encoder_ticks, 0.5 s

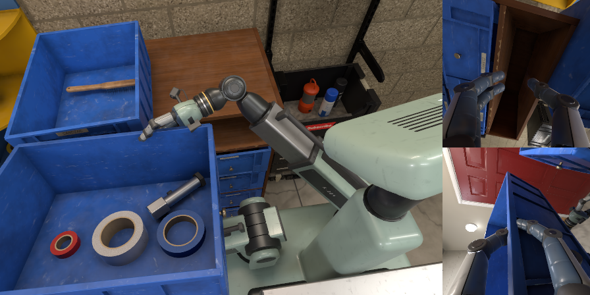R joints -55 125 138 58 -70 121, 231 434 1467, -33 92 -21, 29 -11 -95, 15, tips 0 -9 145, 12 7 146, -12 40 145. L joints 92 76 47 86 -95 87, 279 609 1077, 100 -6 -5, 6 18 98, 38, tips 0 28 146, 12 -27 146, -12 -27 146. Torso joints 692. Camera -186 284 2017, 55 -4 -84, -13 -99 -4
1421,3467,138,2710,1257,3423,15,0,-9,145,12,7,146,-12,40,145,3092,2916,47,3025,972,3035,38,0,28,146,12,-27,146,-12,-27,146,692

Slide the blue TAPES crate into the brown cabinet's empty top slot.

1426,3442,124,2761,1288,3432,0,0,13,131,12,-12,136,-12,10,140,3091,2899,50,3024,974,3017,38,0,29,145,12,-27,146,-12,-27,146,692
